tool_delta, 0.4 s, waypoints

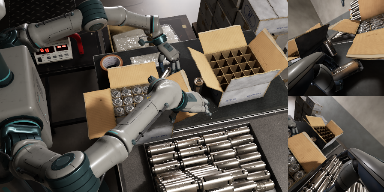R 141 906 578, 0 100 0, 90 0 44, 93, tips 15 -10 122, 21 103 119, 4 105 123, -13 105 119, -28 101 98. L 103 1118 925, -2 95 -30, -81 16 56, 32, tips 15 -23 122, 24 -71 123, 6 -70 122, -8 -29 64, -17 -31 56. Camera 1147, 0 81 58, 100 0 0

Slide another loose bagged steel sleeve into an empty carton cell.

R500500500 L477495495509494466485t503475492i498514497m500510497r500500499l500500500
